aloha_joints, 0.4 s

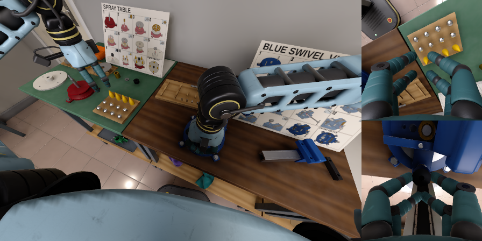R joints 109 24 -92 129 -73 84 18, 278 -19 93, 0 0 -100, -8 -100 0, 24, tips 18 -20 130, 19 20 131, -19 4 128, -19 -5 128. L joints 106 76 -81 111 -77 112 89, 400 350 181, 0 0 -100, 62 79 0, 16, tips 19 17 131, 19 -16 131, -19 -16 131, -19 16 131. Torso joints 616. Base. Camera 123 15 454, 55 10 -83, 19 -98 0
[1.852, 1.335, -1.409, 1.932, -1.344, 1.948, 1.552, 0.14, 0.019, 0.017, 0.131, 0.019, -0.016, 0.131, -0.019, -0.016, 0.131, -0.019, 0.016, 0.131, 1.900, 0.421, -1.605, 2.244, -1.275, 1.464, 0.308, 0.21, 0.018, -0.020, 0.130, 0.019, 0.020, 0.131, -0.019, 0.004, 0.128, -0.019, -0.005, 0.128, 0.616, 0.000, 0.000, 0.000]

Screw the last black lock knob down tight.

[1.852, 1.336, -1.408, 1.933, -1.343, 1.948, 1.552, 0.14, 0.019, 0.016, 0.131, 0.019, -0.016, 0.131, -0.019, -0.016, 0.131, -0.019, 0.016, 0.131, 1.912, 0.408, -1.615, 2.235, -1.268, 1.453, 0.448, 0.08, 0.019, 0.006, 0.118, 0.019, -0.020, 0.107, -0.019, -0.024, 0.107, -0.019, 0.023, 0.107, 0.616, 0.000, 0.000, 0.000]
